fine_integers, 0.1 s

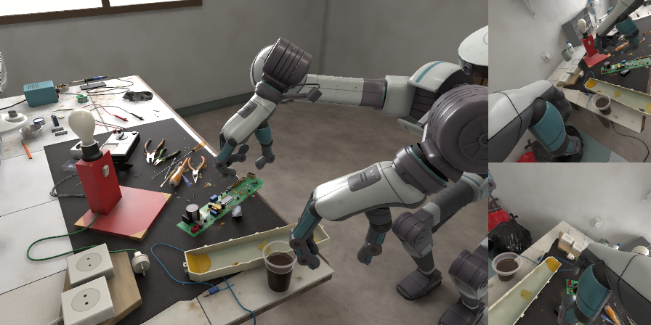R 853 -171 184, 1 1 -100, 100 -3 1, 31, tips 24 23 135, 24 93 137, 9 54 93. L 868 136 216, -1 1 -100, -81 59 1, 56, tips 21 -19 153, 30 -96 154, 5 -96 155. Camera 1165 380 603, -42 -74 -53, -86 50 -2
85298,-17118,18373,22547,21872,152,3077,2417,2271,13496,2437,9328,13678,853,5448,9284,86814,13620,21568,14246,-27948,-149,5642,2110,-1930,15296,3005,-9597,15426,527,-9627,15464

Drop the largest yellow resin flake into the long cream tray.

85341,-17670,18498,22549,21853,104,3070,2416,2236,13549,2438,9345,13684,854,5450,9296,86830,13645,21557,14249,-27945,-153,5640,2171,-1887,15297,3008,-9600,15423,530,-9630,15459
